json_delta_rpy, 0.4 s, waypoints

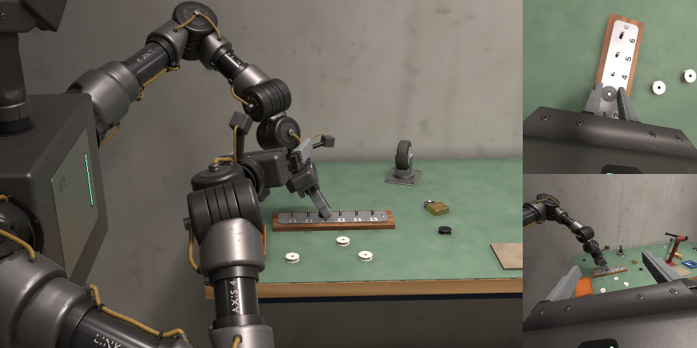R 440 50 335, 32 95 -7, 93 -30 23, 110. L 554 445 34, 49 1 -87, 1 -100 0, 27. Camera 449 -1044 775, -2 92 -40, 100 1 -3

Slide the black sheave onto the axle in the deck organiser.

{"right": {"position": {"x": 0.6, "y": 0.1, "z": -0.2}}, "left": {"position": {"x": 0.2, "y": 0.2, "z": -1.2}, "rotation": {"roll": -0.4, "pitch": 0.4, "yaw": 0.0}, "grip": 0.38}}
